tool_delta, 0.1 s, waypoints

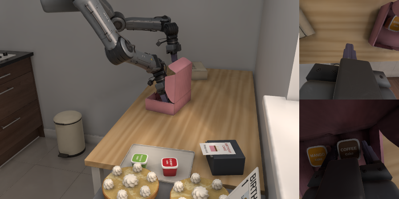R 101 612 1381, 36 91 -21, -49 0 -87, 71. L 145 485 1669, 13 99 -7, -48 0 -88, 0. Base. Camera 648, -1 39 92, 100 2 0

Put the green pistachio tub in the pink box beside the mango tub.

R505501436500500500504 L500500500500500500501 B500500500
